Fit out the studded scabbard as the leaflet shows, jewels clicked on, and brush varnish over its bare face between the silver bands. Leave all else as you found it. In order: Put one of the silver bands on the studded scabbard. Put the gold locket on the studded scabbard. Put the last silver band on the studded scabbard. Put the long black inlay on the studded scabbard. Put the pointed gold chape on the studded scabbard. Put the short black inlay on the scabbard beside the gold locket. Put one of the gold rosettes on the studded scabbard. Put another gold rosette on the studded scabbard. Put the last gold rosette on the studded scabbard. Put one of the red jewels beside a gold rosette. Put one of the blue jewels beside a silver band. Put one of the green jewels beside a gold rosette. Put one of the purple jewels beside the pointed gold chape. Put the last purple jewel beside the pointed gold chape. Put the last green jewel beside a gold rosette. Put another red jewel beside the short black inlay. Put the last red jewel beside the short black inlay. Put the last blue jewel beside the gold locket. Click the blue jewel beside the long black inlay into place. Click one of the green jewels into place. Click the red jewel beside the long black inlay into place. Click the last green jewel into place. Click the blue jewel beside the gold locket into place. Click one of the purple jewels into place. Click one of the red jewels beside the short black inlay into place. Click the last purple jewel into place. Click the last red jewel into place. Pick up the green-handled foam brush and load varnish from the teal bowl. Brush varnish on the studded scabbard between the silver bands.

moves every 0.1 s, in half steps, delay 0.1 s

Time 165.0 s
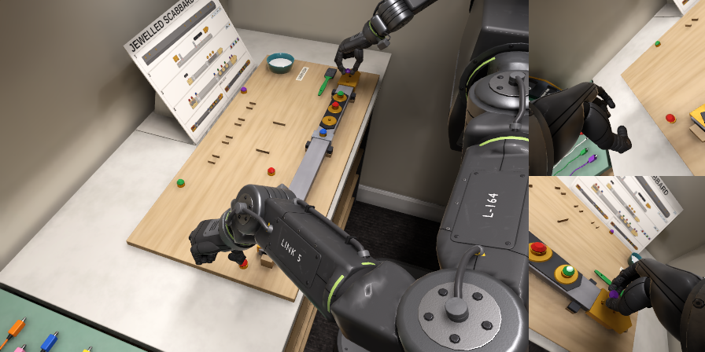C545 R553663515499600501406499535011t513526604i520548605m505551605r491535547l482535543e640584524 L476653353500600500594500465022t514485590i513436591m505464562r492466555l483467550e539584286

R505504502500500500500t502510497i500495499m499494498
hold
Rt501510497
Rt500510497
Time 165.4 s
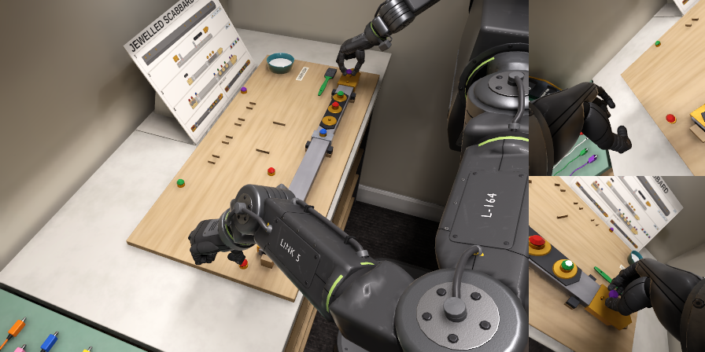C545 R554663516499600501406499535011t514526604i521549606m504550605r491536547l482535543e641584524 L476653353500600500594500465022t514485590i513436591m505464562r492466555l483467550e539584286

hold
hold
R499500498
hold
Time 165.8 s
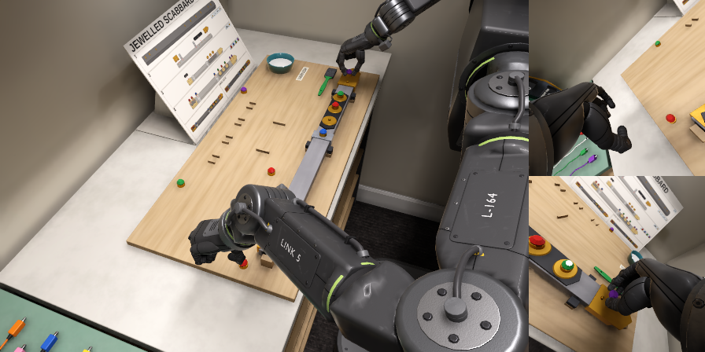C545 R554663516499600501406499535011t513526604i521549606m504550605r491536547l482535543e641584524 L476653353500600500594500465022t514485590i513436591m505464562r492466555l483467550e539584286

hold
hold
R501502497501500497500
R500508496503500497500
R498514494505500496500
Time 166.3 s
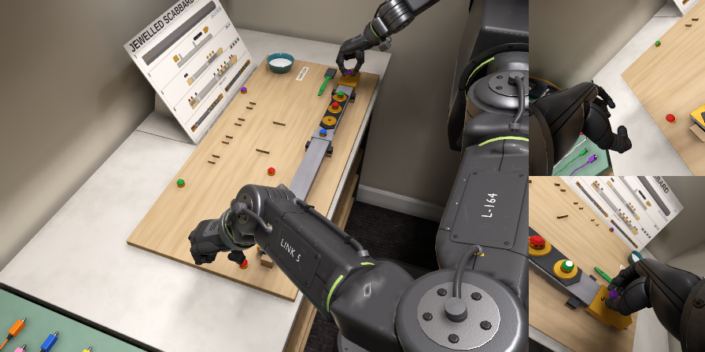C545 R553663516499600501406499535011t513526604i521549606m504550605r491536547l482535543e640584524 L476653353500600500594500465022t514485590i513436591m505464562r492466555l483467550e539584286

R498520494507500495500
R499520496505500496500
R501518497
R501512497
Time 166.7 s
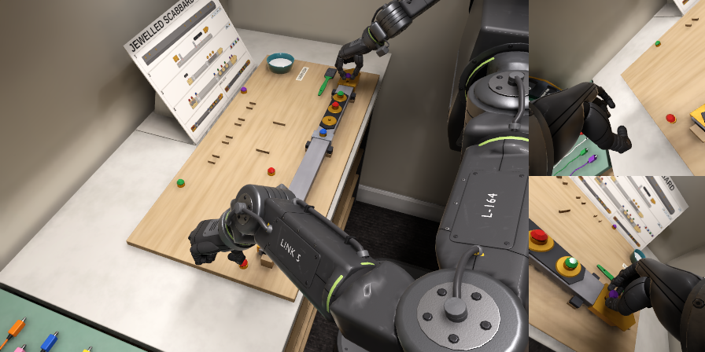C545 R553666515502600504406500535011t513526604i521549606m504550605r491536547l482535543e637585526 L476653353500600500594500465022t514485590i513436591m505464562r492466555l483467550e539584286

R502510499
R502506499
Rt499509497
hold
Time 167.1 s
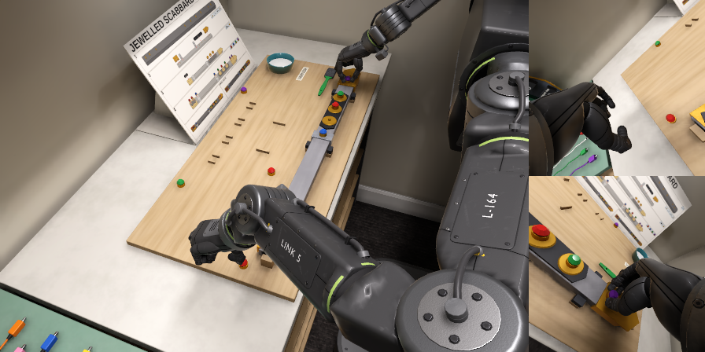C545 R553668515502600505406501535011t513526604i521549606m504550605r491536547l482535543e635586526 L476653353500600500594500465022t514485590i513436591m505464562r492466555l483467550e539584286

hold
R502500499t500505499i499498499m500498499
Rt501500500i500501500m500500501
R502502499t501499500m500501500
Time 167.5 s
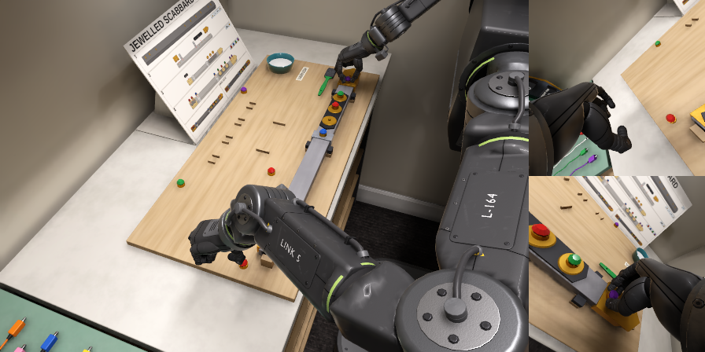C545 R553668515502600505406501535012t513525604i521548606m504551605r491536547l482535543e635586526 L476653353500600500594500465022t514485590i513436591m505464562r492466555l483467550e539584286

Rt500499500i500502500m500502500
Rt500498500i500502500m500502499
R502498499t500498500i500503500m500503500
R500484500t500493500i500510500m500507500r500499503l500500502
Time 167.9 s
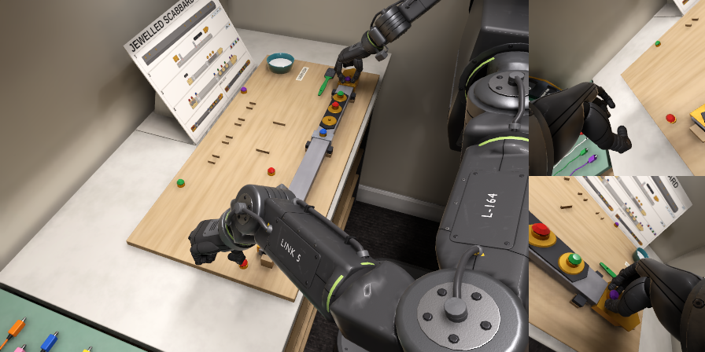C545 R553669515502600505406501535016t513523604i521551606m504553605r491536547l482535543e635586526 L476653353500600500594500465022t514485590i513436591m505464562r492466555l483467550e539584286

R494468500t500496500l500499503
R466456500i499506500m501504500r500498506l500498505
R432456503498500501500r500500503
R394468504r500500503l500500503
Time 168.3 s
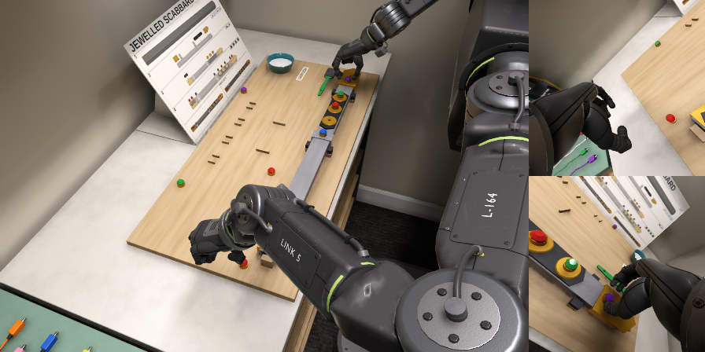C545 R552665515502600505406501535028t513519604i520560606m505559605r491535550l482533546e636585526 L476653353500600500594500465022t514485590i513436591m505464562r492466555l483467550e539584286

R374484506r500500502l501500501e379506525
R361494506498500501500l501500501e366502520
R358496505499500503500r500500502l501500501e360500509
R358496505499500503500l500500501e360498498
